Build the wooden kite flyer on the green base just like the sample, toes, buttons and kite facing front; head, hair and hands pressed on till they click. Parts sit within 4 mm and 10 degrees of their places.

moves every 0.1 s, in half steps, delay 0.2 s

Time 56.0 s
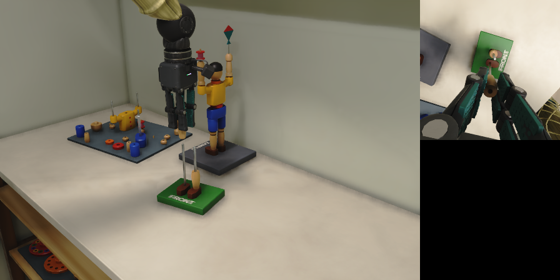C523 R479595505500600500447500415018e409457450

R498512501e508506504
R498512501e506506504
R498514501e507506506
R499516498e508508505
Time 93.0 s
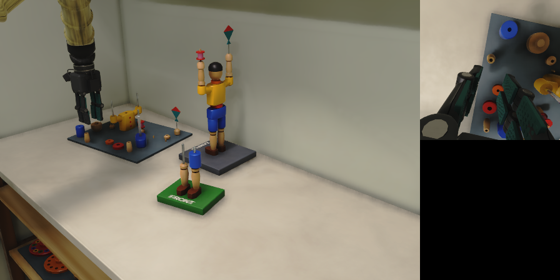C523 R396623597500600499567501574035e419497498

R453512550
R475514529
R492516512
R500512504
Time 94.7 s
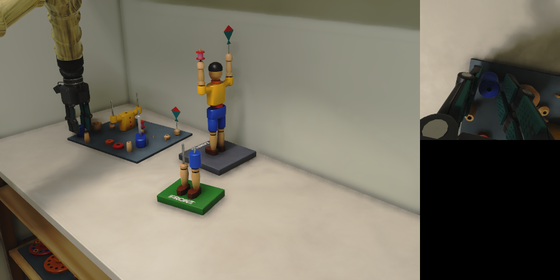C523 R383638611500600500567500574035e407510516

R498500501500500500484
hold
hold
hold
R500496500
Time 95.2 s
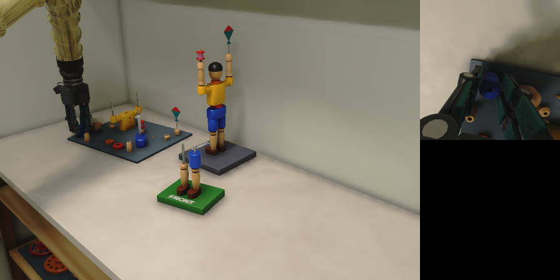C523 R382638611500600500567500574026e407510516

R500484500
R501468497500500500490
R509454490500498500500e515476477
R520450480
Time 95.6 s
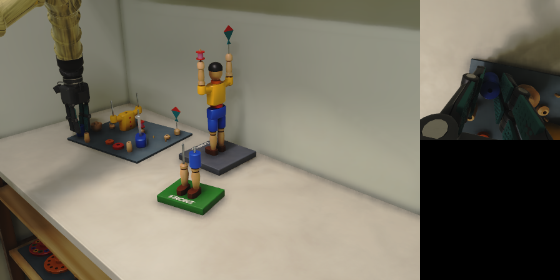C523 R383637611500600500567500574026e407509516

R535460463
R546472446500498500500
R562474432500496500500
R576472418498494501500e562468421
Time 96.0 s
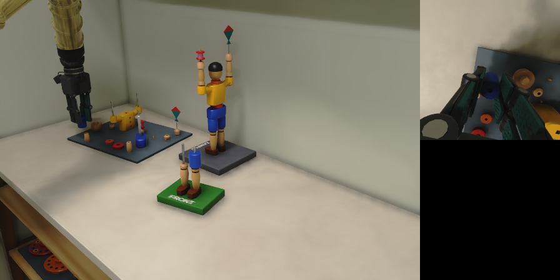C523 R387627606500600500567500574026e411502509

R580470412498494501500e567472411
R582470411498496501500e560472409
R582468411498496501500e555472407
R580468410498494501500e551476404
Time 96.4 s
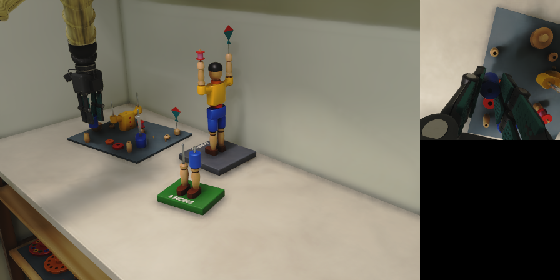C523 R403621589500600501564499577026e423495492

R580470410497494499500e549482403
R582470411497496499500e546486401
R583470413497496499500e543488398
R580470412499494498500e540494395
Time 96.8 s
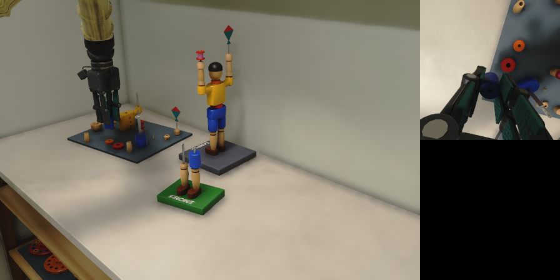C523 R420614569500600501561500579026e435489470

R580470412500494500500
R582468411498496501500
R582470411497496499500
R583470413497494499500e526510394
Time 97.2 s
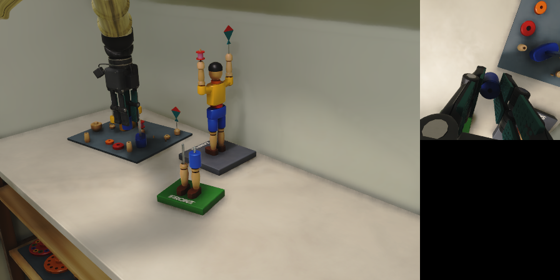C523 R438608549500600501558499582026e444488446

R582468411497494499500e524518393
R582470411497496499500e518520395
R582470411497496499500e513522399
R579470415497496499500e509522405
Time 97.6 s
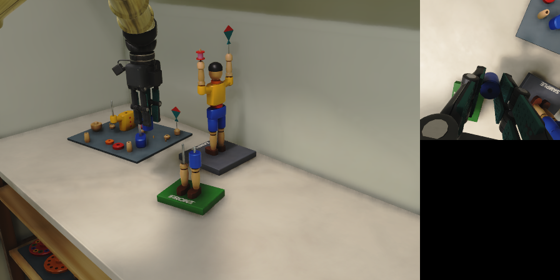C523 R456601530499600501554499584026e450490421

R570474425497496499500e506522419
R558478438497496499500e504520437
R540490459
R523500476
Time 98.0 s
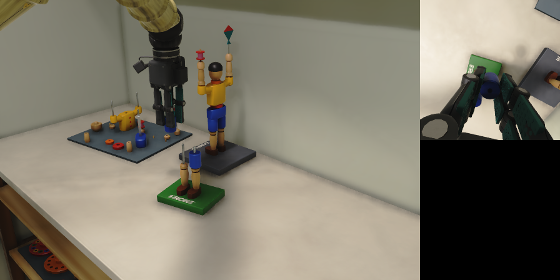C523 R473595511499600501552500586026e452496399

R511510489
R504514499
R500512500
R500506500
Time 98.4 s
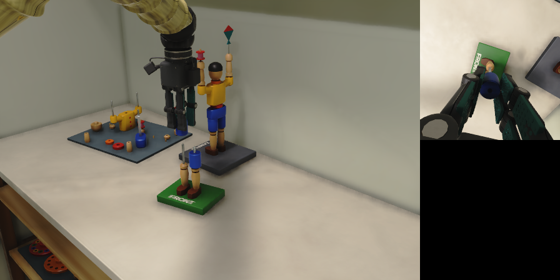C523 R479595504499600500551500586026e453499393

R498502501
hold
hold
hold
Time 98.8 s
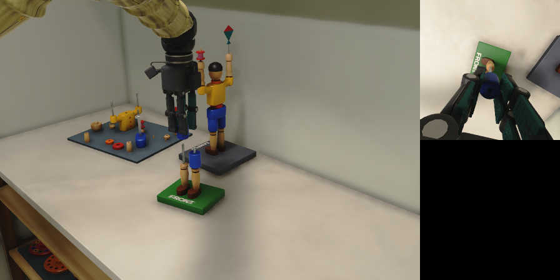C523 R479597504500600500551500586026e453499394

hold
R498506501
R498512501
R498514501
R498514501
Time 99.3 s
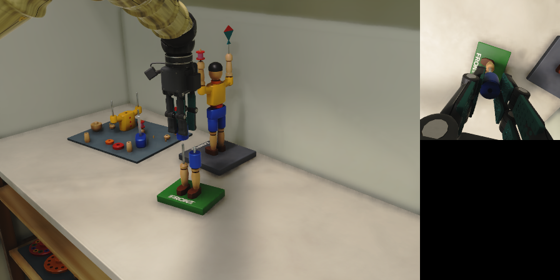C523 R479598504500600500551500586026e453499394

R498512501502498499500
R498512501
R499514498
R500514500e505510502
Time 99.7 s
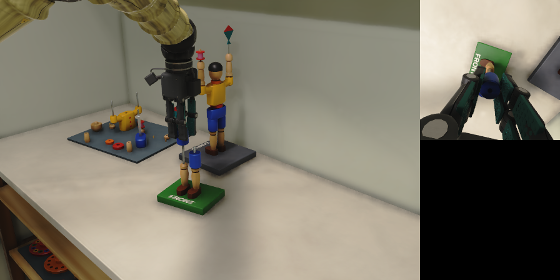C523 R479601504500600500550500587026e454500395

R500510500e504508500
Re501502502
hold
hold
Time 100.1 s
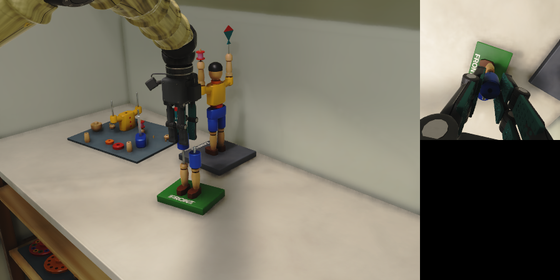C523 R479604504500600500550500587026e455501395

R498516501
R498534501
R498542501e509514514
R498536501e510516509
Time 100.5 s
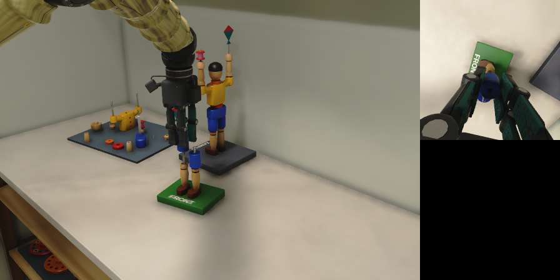C523 R479607504500600500550500587026e455502396

R498526501e507512506
R500516500e504506505
R497508499e503504501
R497502499500500500510
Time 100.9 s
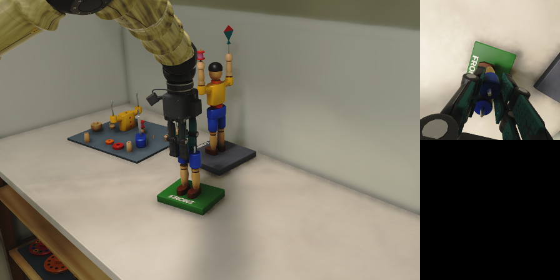C523 R479614504500600500550500587026e457504398

R500500500500500500509
hold
R498498501
hold
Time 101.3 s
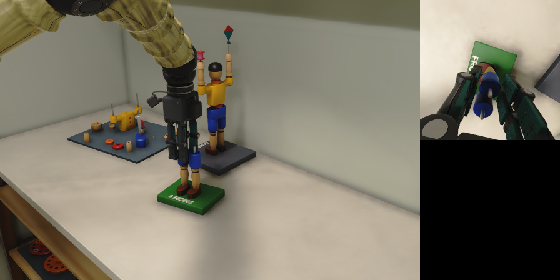C523 R479615504500600500550500587035e457505398

hold
hold
R498478501
R498454501
R494438507500502500500e488480492
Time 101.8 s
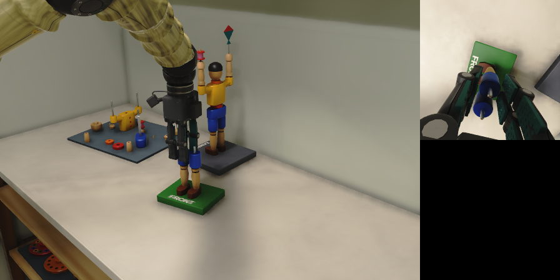C523 R479614504500600500550500587035e457505398

R491438516500506500500e487476505
R484456536498512501500e488472530
R472476557497516499496e490470559
R461494579499522498500
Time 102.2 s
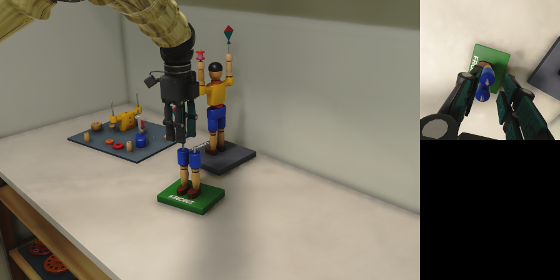C523 R478602507500600501553499585035e454500397

R453504597500528500493
R446508608500532500500
R444508613502534499497e477476620
R444508613502534499500e475486616
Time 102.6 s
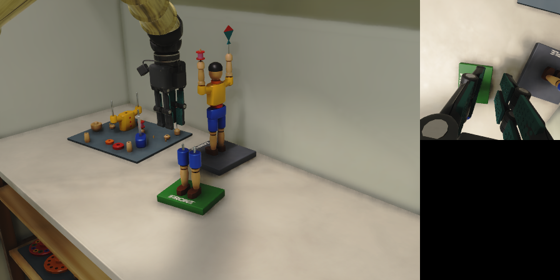C523 R469601525500600499568500574028e451493415

R445508610503534501497
R446508612503534501500
R445508615502534499497
R445508615502534499500e457504612
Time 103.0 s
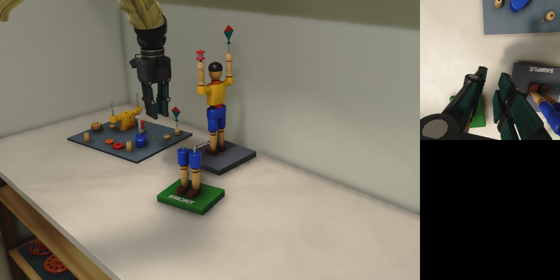C523 R457603550500600500585500553021e445488442

R446506612502534499500e457510606
R449508609502532499500
R451508604502530499496
R459506584502526499500
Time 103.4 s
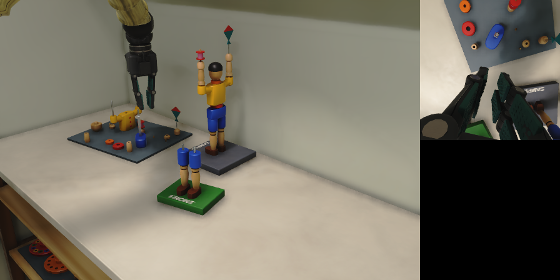C523 R445605575500600499595500530018e436489468

R469504561502518499500
R485508533502510499500
R495514515
R500514504503502501500
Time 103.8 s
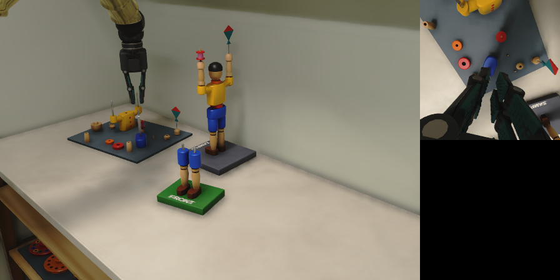C523 R437606592500600499599500514014e426492486

R499508503
R500502500
hold
hold
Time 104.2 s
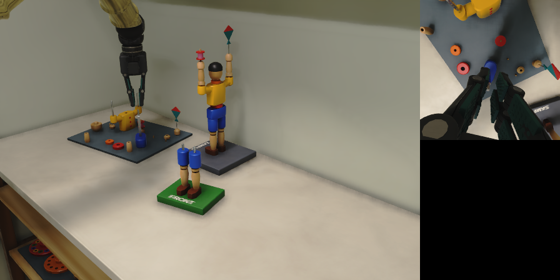C523 R437609593500600500599500512014e425494488

R502522499e507514506
R502548499e509526514
R502570499e510534520
R500576500e508536522
R497560499e505530519
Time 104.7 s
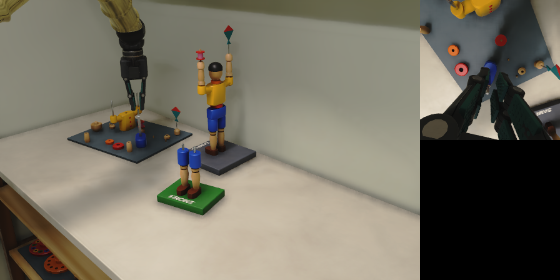C523 R437614593500600500599500512014e427496490

R499540498e503522514
R499522498e501512508
R500510500e501506504
hold
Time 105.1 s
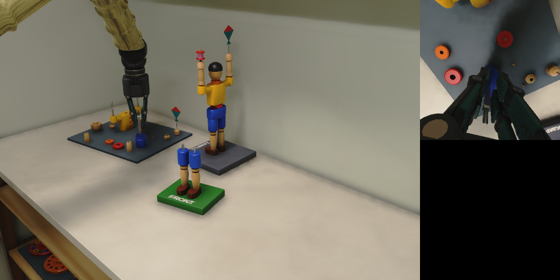C523 R438628593500600500599500513014e428503494

R500500500
hold
hold
R498500501500500500486
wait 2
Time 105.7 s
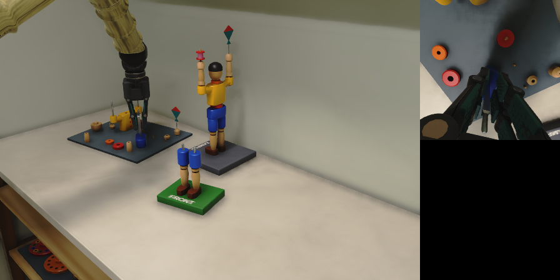C523 R438629593500600500599500513014e428504494

R500498500
R500490500
R499476498
R500456496500498500500
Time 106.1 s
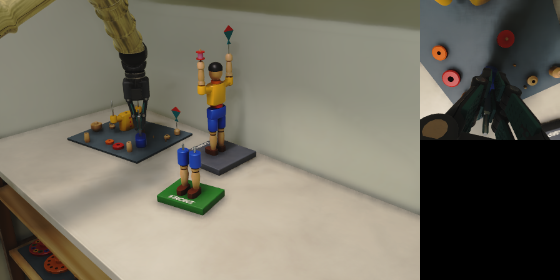C523 R437629593500600500599500513007e428504494

R505436490500496500500
R513424472498492501500
R525420446498486501500e521454430
R536430425500478500500e535458410
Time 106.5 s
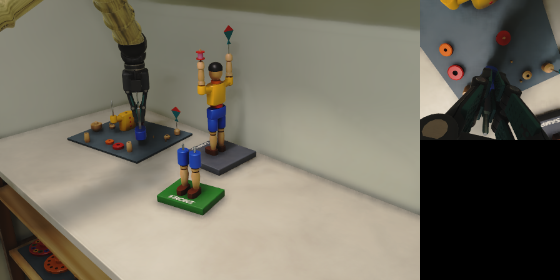C523 R438620592500600501599500514007e428499490

R543448409500474500500e542468401
R546462401498472501500e542476397
R549468396498470501500e541482393
R550468394498468501500e539488389
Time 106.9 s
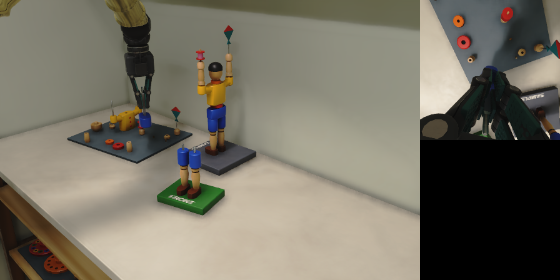C523 R445605577500600501596499529007e434489472

R550468394498468501500e537494388
R550470396498470501500e534500387
R549470396497470499500e532506386
R549468396497470499500
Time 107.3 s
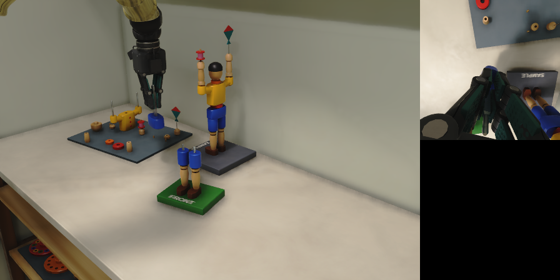C523 R456598553500600501586500550007e443486447

R549468396498470501500
R549470396498468501500
R550470396497468499500e516528383
R545472404497472499500
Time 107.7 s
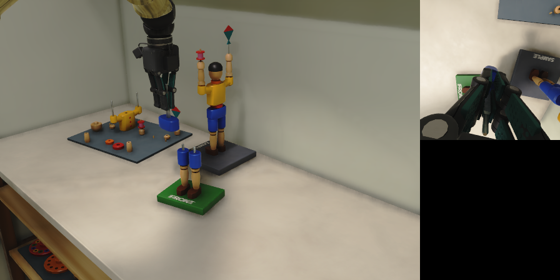C523 R467591530500600501573500569007e448488420

R536476420498476501500
R527486441498482501500
R516498464497490499500
R508508482497494499500
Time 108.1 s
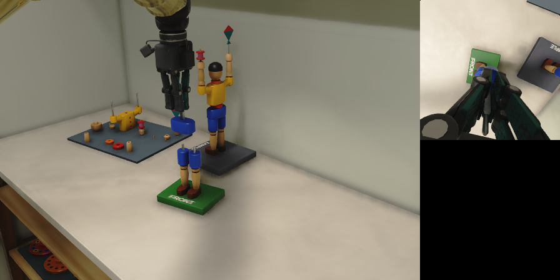C523 R477585509500600501556499583007e451495396

R502514495
R500514500
R498510501
hold
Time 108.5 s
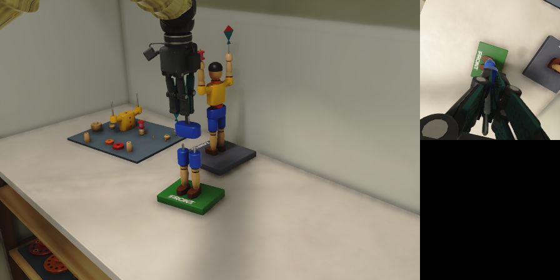C523 R480587504500600500552500586007e451497392

hold
hold
hold
R500508500500502500500e505510496
R500516500501502502500
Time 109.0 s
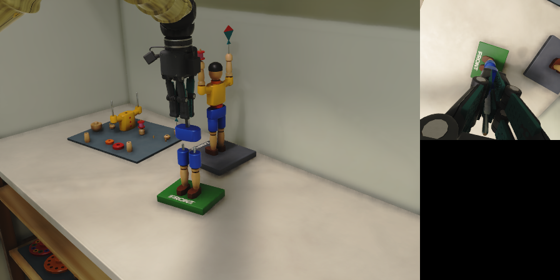C523 R480588504500600500552500586007e452497392

R500514500
R500506500
hold
hold
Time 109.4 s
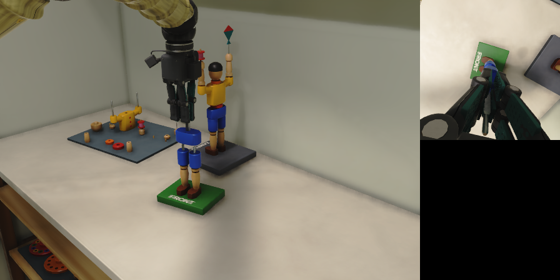C523 R480591504499600500553500585007e453499392

hold
hold
R498504501
R498510501
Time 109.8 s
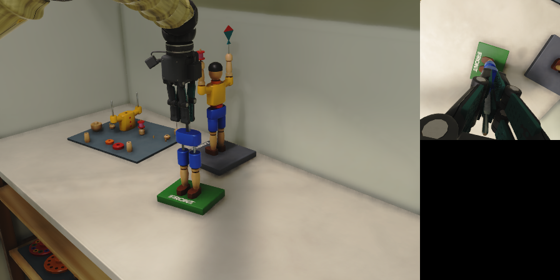C523 R480591504499600500553500585007e453499392

R498512501
R500514500
R500516500
R498516501
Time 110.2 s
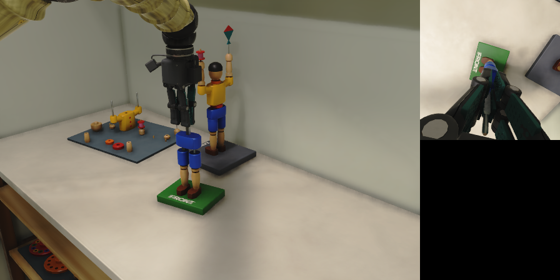C523 R480594504499600500553500585007e453500392

R498510501
hold
hold
R497498499500500500510
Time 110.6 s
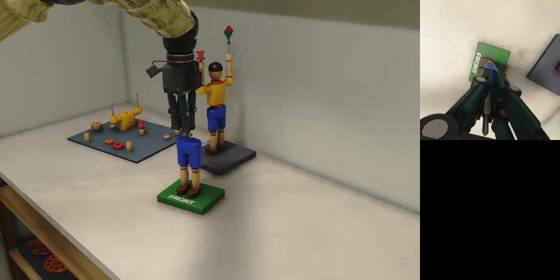C523 R480597504499600500553500585007e454501393

R498498501500500500506
R498498501
hold
hold
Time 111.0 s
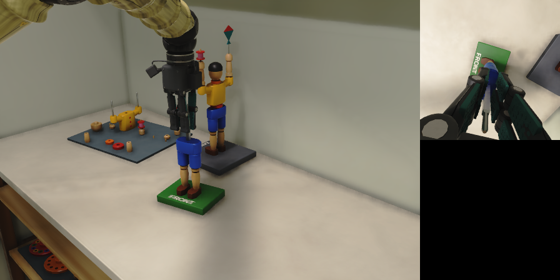C523 R480596504499600500553500585013e454501393

hold
R498478501
R498454501
R498430501e488484485
R498418501e486482486
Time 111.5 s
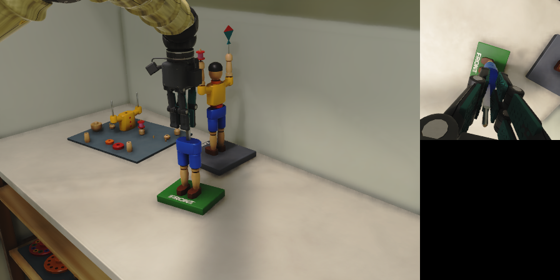C523 R480593504499600500553500585013e453500393

R500428500e486480490
R498448505e489482498
R489476517
R479502529500502500504
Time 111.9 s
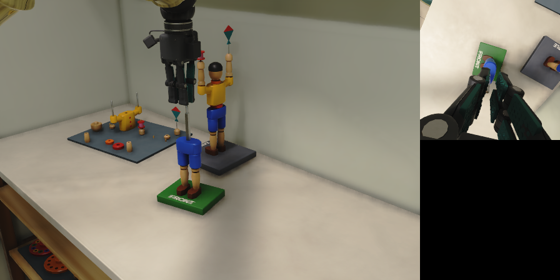C523 R480578504499600501553500585013e450496390

R464526546
R452542559500500500507
R444554572e504488578
R438560579500502500504e502492591
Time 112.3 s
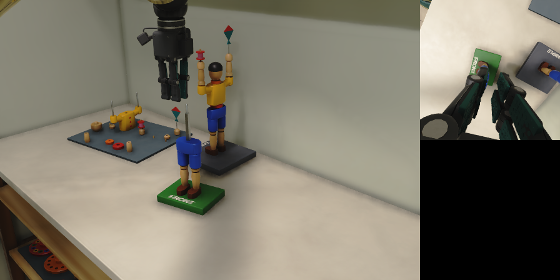C523 R474580512499600500553500585020e449492396

R435562582e498492597
R435562582502500499503e497496599
R435562582502500499500e493500601
R435562582502502499503e490504604
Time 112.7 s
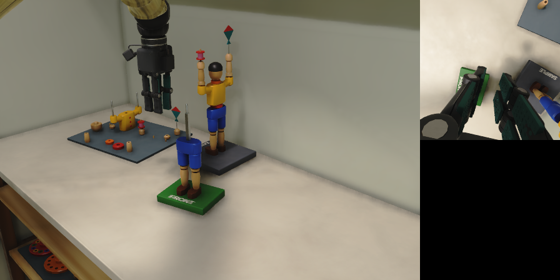C523 R461593529499600499554501584027e449490416

R437562583e488510605
R437560583502502499504e484514604
R435562582
R435562582503500501503
